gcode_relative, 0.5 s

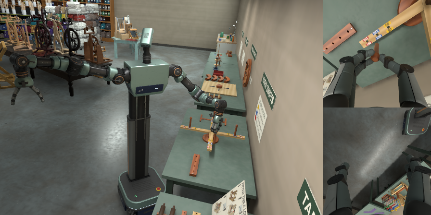R 262 -811 595, 0 0 -100, 0 100 0, 126, tips 0 -75 146, 12 74 147, -12 74 147. L 442 450 225, 0 0 -100, -25 97 0, 10, tips 0 12 145, 12 -14 146, -12 -15 147. Base. Camera 1659 -660 1170, -81 40 -43, 43 90 5

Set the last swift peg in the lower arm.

T1 G91 G1 X-0.1 Y0.0 Z0.0
T2 G91 G1 X-28.8 Y-8.2 Z-9.2 A0.0 B0.0 C0.0 S0.0
